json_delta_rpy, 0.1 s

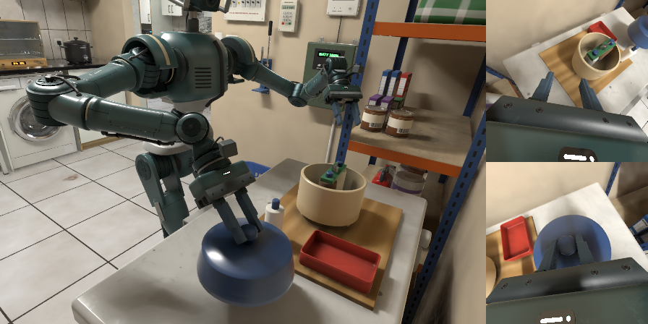R 568 -437 999, 71 -12 -69, -17 -99 0, 33. L 564 125 1081, 50 -51 -70, -71 -71 0, 50. Base. Camera 788 -804 1325, -50 76 -41, 82 57 6

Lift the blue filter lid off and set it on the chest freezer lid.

{"right": {"position": {"x": 0.2, "y": -0.1, "z": -17.0}, "grip": 0.00}}
